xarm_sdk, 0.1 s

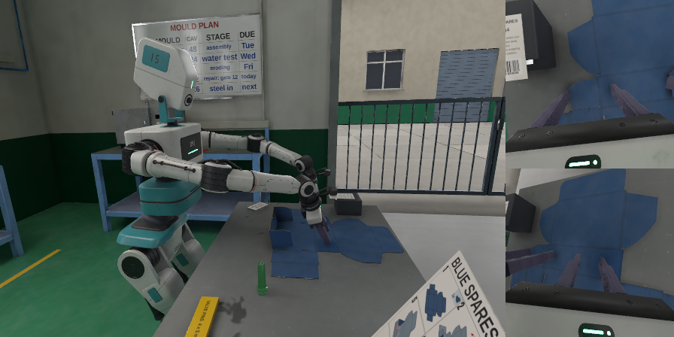R 678 -59 34, 33 39 -86, 3 -91 -40, 45. L 670 135 19, 31 1 -95, 5 -100 1, 102. Base. Camera 610 -1092 544, -19 95 -23, 98 19 -4
right.set_servo_cartesian([678.1, -59.1, 34.5, -154.8, -18.4, -6.3])
right.set_gripper_position(302)
left.set_servo_cartesian([670.0, 135.1, 19.5, 179.3, -17.9, 3.2])
left.set_gripper_position(675)
base.move(0.0, 0.0, 0.0)

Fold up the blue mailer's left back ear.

right.set_servo_cartesian([677.3, -54.7, 25.6, -153.8, -18.1, -6.1])
right.set_gripper_position(300)
left.set_servo_cartesian([670.3, 125.3, 26.1, 177.1, -18.2, 3.3])
left.set_gripper_position(661)
base.move(0.1, -0.1, 0.0)
